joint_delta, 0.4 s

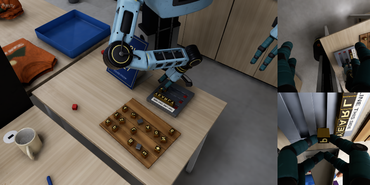R joints 44 42 -90 119 -118 102 -29, 217 -171 71, -34 -29 -89, 38 -91 16, 16, tips 18 -16 130, 19 16 131, -19 6 127, -19 -5 127. L joints 93 16 -78 77 -90 103 -29, 511 38 360, 0 0 -100, 0 -100 0, 112, tips 19 66 131, 19 -66 131, -19 -66 131, -19 66 131. Torso joints 746. Base. Camera 811 -626 836, -59 32 -75, 47 88 0

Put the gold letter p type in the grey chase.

R490497490483484483492485t500514495i500479490m500489494r500511494 B500500500
